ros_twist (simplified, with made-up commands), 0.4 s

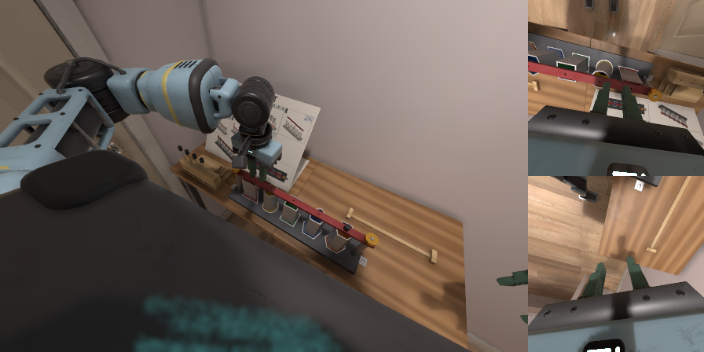R 339 -310 212, 0 0 -100, 91 41 0, 38. L 392 197 173, 1 -1 -100, 9 100 -1, 22. Base. Head 28 51. Camera 123 36 552, 56 30 -77, 47 -88 0

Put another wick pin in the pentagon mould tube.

right_twist: {linear: {x: 0.000, y: 0.000, z: 0.000}, angular: {x: 0.00, y: 0.00, z: 0.00}}
right_gripper: {position: 0.038}
left_twist: {linear: {x: 0.009, y: 0.229, z: -0.008}, angular: {x: 0.00, y: 0.00, z: 0.00}}
left_gripper: {position: 0.022}
cmd_vel: {linear: {x: 0.000, y: 0.000}, angular: {z: 0.000}}
head: {pan: 0.00, tilt: 0.00}
